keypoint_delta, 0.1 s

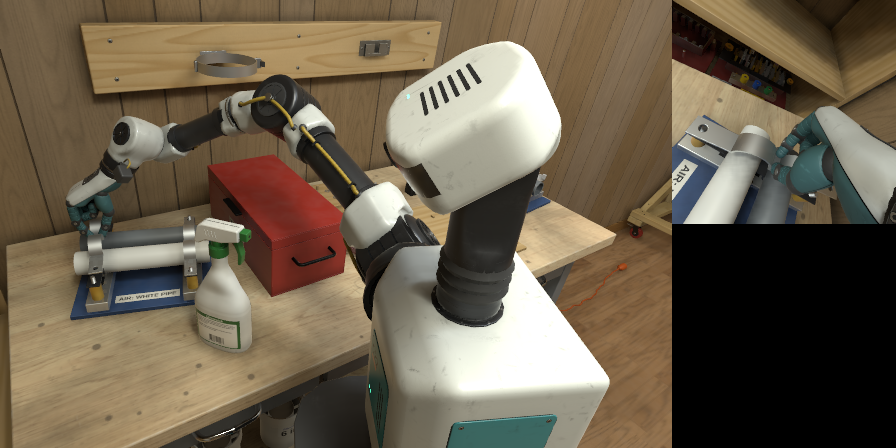R -452 544 772, 0 100 0, -96 0 -28, 1, tips 15 36 124, 17 58 125, 7 45 63, -10 42 56, -22 42 52. Base. Camera 666, 4 53 85, 100 -8 0

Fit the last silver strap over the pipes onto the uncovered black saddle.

R500502501496499496505499499t502514495i502487495m500500500r500500500l500500500 B500500500
